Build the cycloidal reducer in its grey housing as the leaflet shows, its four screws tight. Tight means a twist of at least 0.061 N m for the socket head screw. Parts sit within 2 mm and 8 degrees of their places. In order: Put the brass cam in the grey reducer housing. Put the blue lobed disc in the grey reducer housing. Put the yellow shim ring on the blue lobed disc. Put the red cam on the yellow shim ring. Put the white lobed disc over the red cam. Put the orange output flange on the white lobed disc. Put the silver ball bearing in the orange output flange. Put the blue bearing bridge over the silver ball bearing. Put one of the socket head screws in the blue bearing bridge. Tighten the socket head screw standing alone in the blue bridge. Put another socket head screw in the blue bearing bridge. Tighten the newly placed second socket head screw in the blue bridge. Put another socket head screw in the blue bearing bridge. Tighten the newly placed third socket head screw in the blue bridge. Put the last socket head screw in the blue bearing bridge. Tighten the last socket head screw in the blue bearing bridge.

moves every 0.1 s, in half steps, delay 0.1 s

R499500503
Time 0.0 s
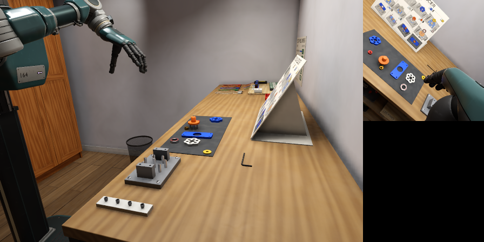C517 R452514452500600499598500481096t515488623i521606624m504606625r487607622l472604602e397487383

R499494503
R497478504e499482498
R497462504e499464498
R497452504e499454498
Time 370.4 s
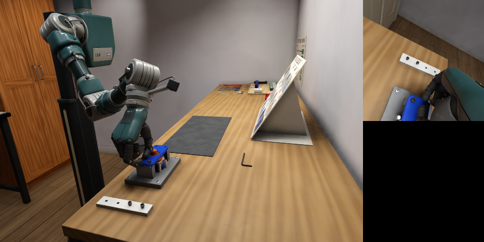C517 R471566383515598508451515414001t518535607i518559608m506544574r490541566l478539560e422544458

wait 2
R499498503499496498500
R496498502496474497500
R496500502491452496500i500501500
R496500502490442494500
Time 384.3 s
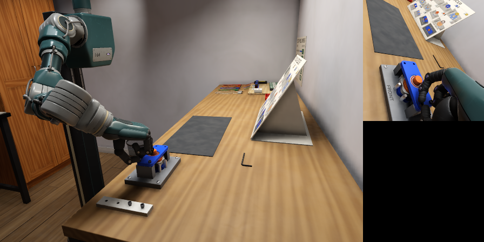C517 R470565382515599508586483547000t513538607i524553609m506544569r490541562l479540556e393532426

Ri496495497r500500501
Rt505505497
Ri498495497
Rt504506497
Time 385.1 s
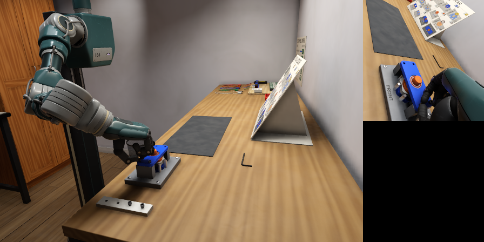C517 R471565382515599508586483547000t518537606i519554609m506544570r490541563l478540556e393532426

Rt498498500i501504500
Rt494499500i505501500
Rt491501500i508498500
Rt492502500i507497500
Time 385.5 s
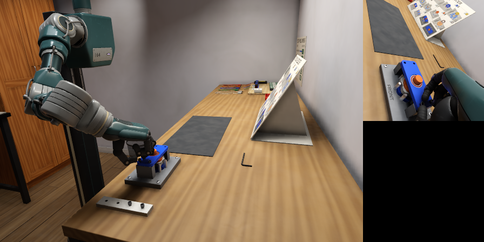C517 R470566382515599508586483547002t517534606i521559608m506544570r490541563l478540556e393532426

Rt497503500i503496499
Rt502505499i498494498
Rt505507498i495492497
Rt505505499
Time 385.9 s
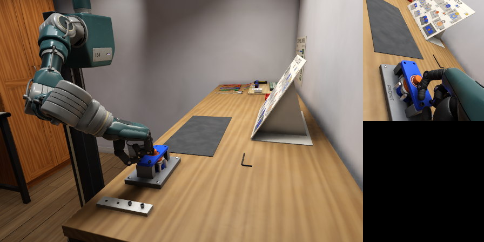C517 R470566382515599508586483547000t511538605i526554608m506544570r490541563l478540556e393532426

Ri497495498
Rt505505498
Ri497495497
Rt505505497
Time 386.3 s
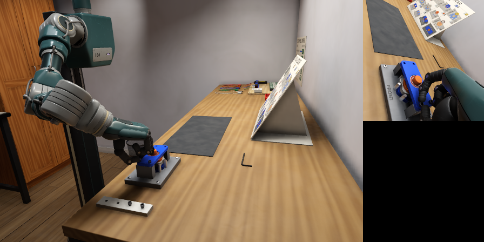C517 R470565382515599508586483547000t513538606i524553609m506544570r490541563l478540556e393532426

Rt505505497i497495497
Rt505505497i497495497
Rt505505497
hold
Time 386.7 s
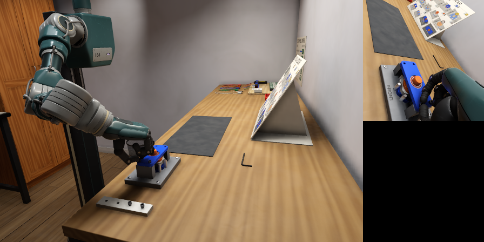C517 R470565382515599508586483547000t516537606i520554609m506544570r490541563l478540556e393532426

Rt502500499i500500499
Rt502498499i500503499
Rt502497499i499505500
Rt500497500i500504501
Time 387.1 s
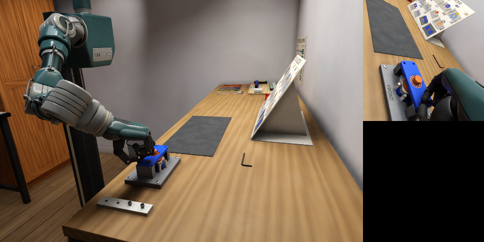C517 R470565382515599508586483547000t519536606i519555608m506544570r490541563l478540556e393532426

Rt495499500i503502500
Rt491500501i507499500
Rt490502501i508497500
Rt495503500i505496500
